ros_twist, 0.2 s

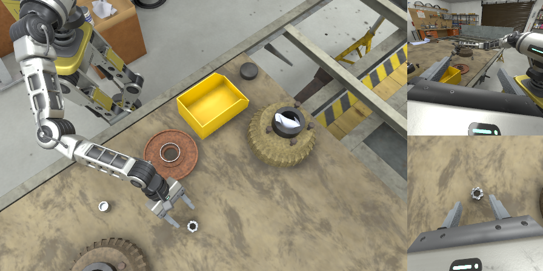R 535 -638 68, 55 -33 -77, -54 -84 -2, 62. L 434 96 364, -25 -97 -7, -95 26 -18, 110. Camera 605 -778 969, -4 42 -91, 99 11 1

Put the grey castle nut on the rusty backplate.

right_twist: {linear: {x: 0.015, y: -0.033, z: 0.002}, angular: {x: 0.00, y: -0.02, z: 0.01}}
right_gripper: {position: 0.062}
left_twist: {linear: {x: 0.000, y: 0.000, z: 0.000}, angular: {x: 0.00, y: 0.00, z: 0.00}}
left_gripper: {position: 0.110}
